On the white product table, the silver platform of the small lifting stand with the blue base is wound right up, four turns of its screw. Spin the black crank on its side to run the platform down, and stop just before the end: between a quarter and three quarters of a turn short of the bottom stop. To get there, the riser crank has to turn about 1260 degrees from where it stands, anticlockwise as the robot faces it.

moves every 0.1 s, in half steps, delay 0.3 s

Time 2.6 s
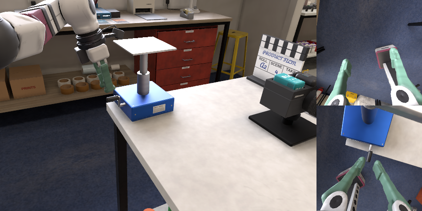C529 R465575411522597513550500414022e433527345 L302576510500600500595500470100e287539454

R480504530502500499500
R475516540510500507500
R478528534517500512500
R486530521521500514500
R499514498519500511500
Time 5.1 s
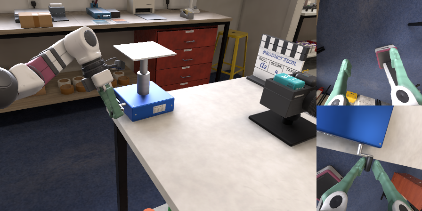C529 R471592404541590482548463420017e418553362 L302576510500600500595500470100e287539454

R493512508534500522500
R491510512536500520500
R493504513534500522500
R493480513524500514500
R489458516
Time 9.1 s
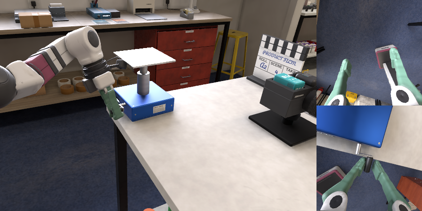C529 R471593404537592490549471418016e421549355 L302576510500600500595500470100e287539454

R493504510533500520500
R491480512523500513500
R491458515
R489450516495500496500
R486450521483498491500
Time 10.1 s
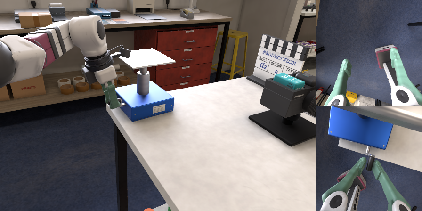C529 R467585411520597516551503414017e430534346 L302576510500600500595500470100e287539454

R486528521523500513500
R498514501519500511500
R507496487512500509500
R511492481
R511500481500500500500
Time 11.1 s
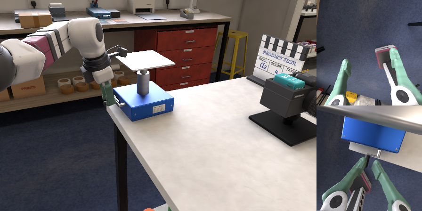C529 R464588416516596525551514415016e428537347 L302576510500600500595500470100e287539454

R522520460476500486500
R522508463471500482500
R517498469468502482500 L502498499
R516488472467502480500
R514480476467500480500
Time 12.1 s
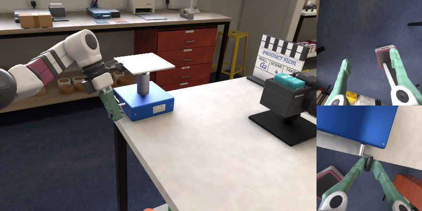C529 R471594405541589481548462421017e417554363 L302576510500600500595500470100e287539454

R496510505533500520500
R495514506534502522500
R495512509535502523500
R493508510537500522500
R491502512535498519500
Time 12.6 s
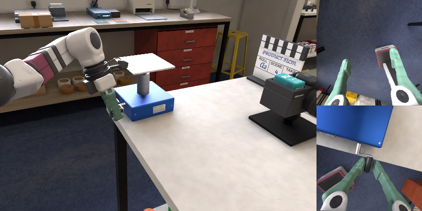C529 R471594404531595498550482416016e423547352 L302576510500600500595500470100e287539454

R490480513524498514500
R489458516
R489450519495500496500
R486450521484500489500
R480454533476500486500
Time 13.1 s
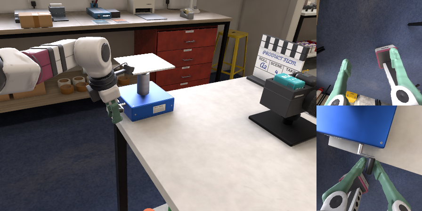C529 R470594407515595526551515415016e428535341 L302576510500600500595500470100e287539454

R476464544477500487500
R472486549494498495500
R473510546508498504500
R480526533519500511500
R487528520523502513500
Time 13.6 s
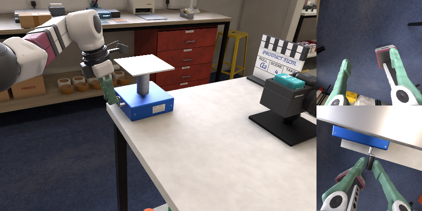C529 R466583413522597512551499414017e429538351 L302576510500600500595500470100e287539454

R498514501519500511500
R509498485510500507500
R513494480505500504500
R511500481500500500500
R506522488494500495500 L497500500
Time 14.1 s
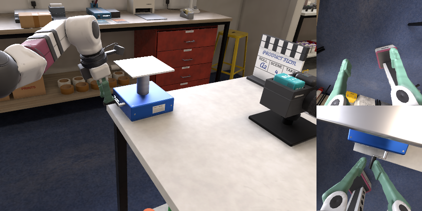C529 R462587420516596524551514415016e427540350 L302576510500600500595500470100e287539454

R502542496488500491500
R507550490485500491500
R513548480484500492500
R511530484488500494500
R504514492
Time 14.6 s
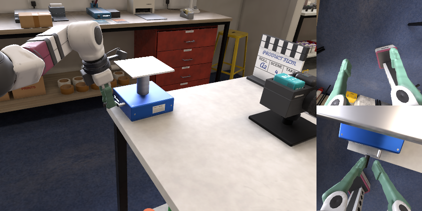C529 R464590416518596523551511415017e426541349 L302576510500600500595500470100e287539454

hold
hold
R499486498500500500540 L500500500
R495468496500500500540
R490446493500500500540 L502498499
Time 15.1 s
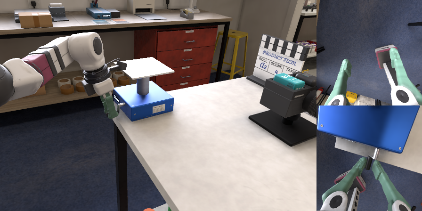C529 R466597414521597515551502414017e423547352 L302576510500600500595500470100e287539454

R484430489500500500540
R481418489500500500540
R480416487500500500540
R483426488500500503540
R485442491500500503540
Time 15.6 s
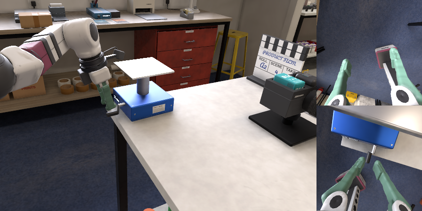C529 R464586412522596515551502414027e428538347 L302576510500600500595500470100e287539454

R492468496500500503540
R497490500500500503538
hold
hold
hold
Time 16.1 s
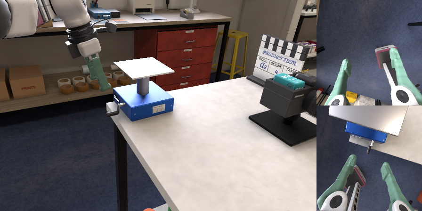C529 R460569409522597515551502414071e435513340 L302576510500600500595500470100e287539454

hold
hold
hold
hold
hold
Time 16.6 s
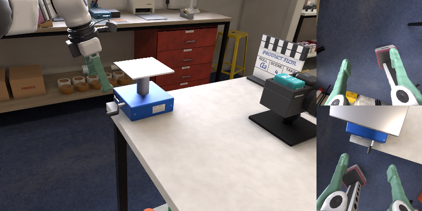C529 R460569410521597515551502414100e435513341 L302576510500600500595500470100e287539454

L500500500
hold
hold
hold
hold
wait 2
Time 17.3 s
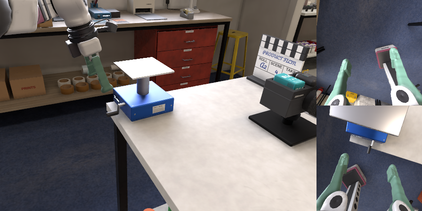C529 R460569410521597515551502414100e435513341 L302576510500600500595500470100e287539454

hold
hold
hold
hold
hold
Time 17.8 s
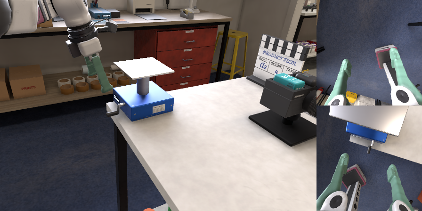C529 R460569410521597515551502414100e435513341 L302576510500600500595500470100e287539454

done
